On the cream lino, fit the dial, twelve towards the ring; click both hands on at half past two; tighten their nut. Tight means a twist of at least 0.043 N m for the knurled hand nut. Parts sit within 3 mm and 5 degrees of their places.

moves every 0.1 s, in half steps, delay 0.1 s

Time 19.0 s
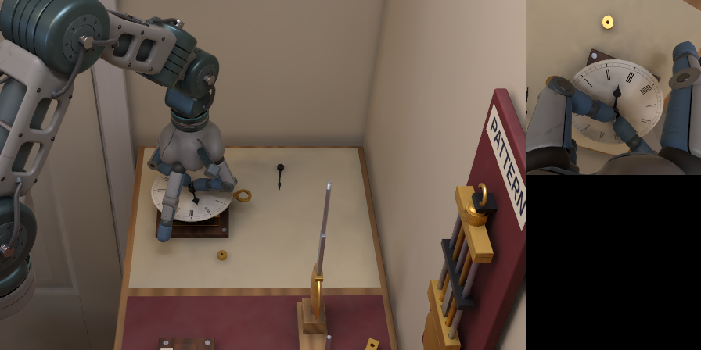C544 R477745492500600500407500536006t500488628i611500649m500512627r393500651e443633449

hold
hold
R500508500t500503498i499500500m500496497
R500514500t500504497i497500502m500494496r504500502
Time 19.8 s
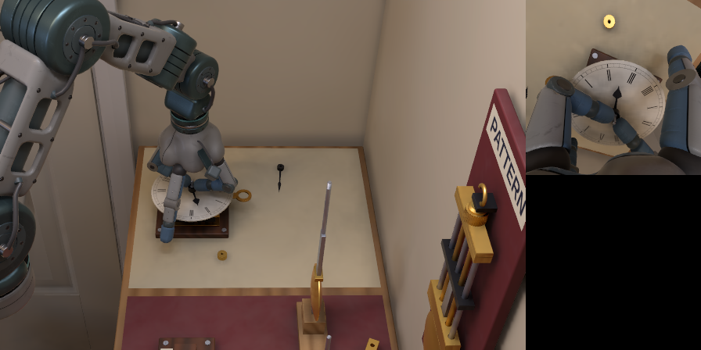C544 R477746492500600501407500536006t500488625i604500652m500513625r397500653e443633449

R498536501t500507497i496500502m500489494
R498532501i496500502m500487494
R498520499t500508498r502500501
R498506499
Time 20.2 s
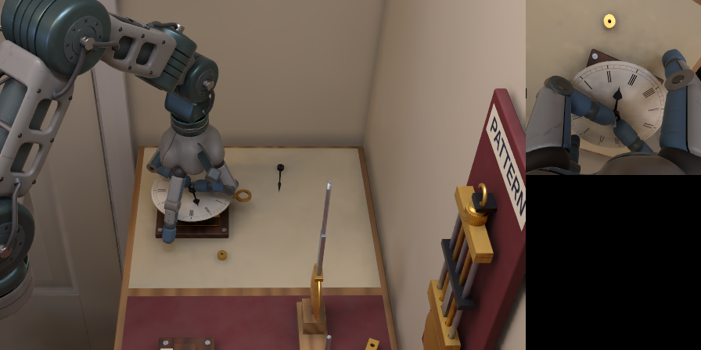C544 R477747492500600501407500536007t500488623i599500655m500514623r401500655e444634449

R498498501
R498492501
R498492501t500508493m500487489
Rm500489489
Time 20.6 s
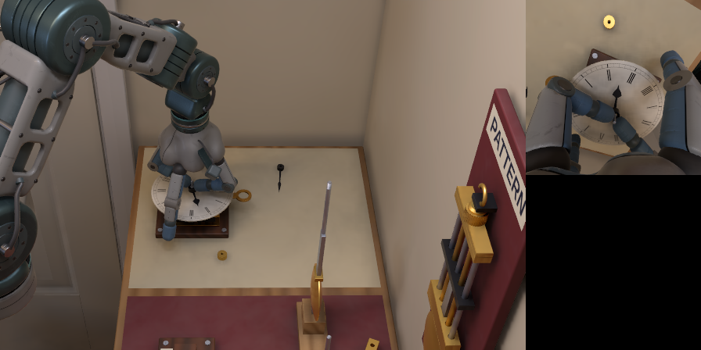C544 R477745492500600500407500536006t500488628i597500656m500512628r402500656e443633449

Rm500488487
Rt500509491
Rt500507493m500490490
Rt500502498m500497497
Rt500499500m500501500
Rt500496500m500504500
R500494500t500494500m500506500
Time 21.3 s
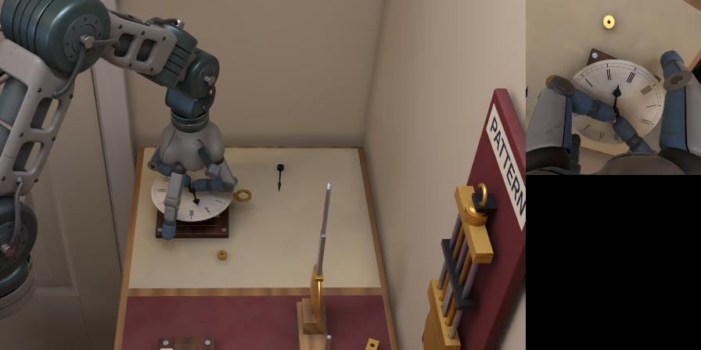C544 R477745492500600500407499535006t500488628i597500656m500512628r402500656e443633449

R509476504t500491500i513500493m500509500r487500493
R522456512t500494499i515500491r483500490
R553460535500504500500i518500488r483500490
R582474556500510500500i514500490r486500490
